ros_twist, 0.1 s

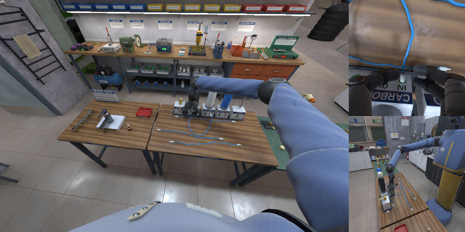R 894 -111 66, 13 -1 -99, 4 100 0, 29, tips 0 -27 159, 15 24 160, -15 25 160. Base. Camera 140 -2 858, 67 3 -74, 4 -100 0

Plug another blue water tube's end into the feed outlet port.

twist: {linear: {x: -0.108, y: 0.150, z: 0.107}, angular: {x: 0.11, y: -0.44, z: -0.09}}
gripper: {position: 0.035}
thumb: {thumb_x: 0.000, thumb_y: 0.000, thumb_z: 0.000}
index: {index_x: 0.000, index_y: -0.012, index_z: -0.003}
middle: {middle_x: 0.000, middle_y: 0.000, middle_z: 0.000}
cmd_vel: {linear: {x: 0.000, y: 0.000}, angular: {z: 0.00}}
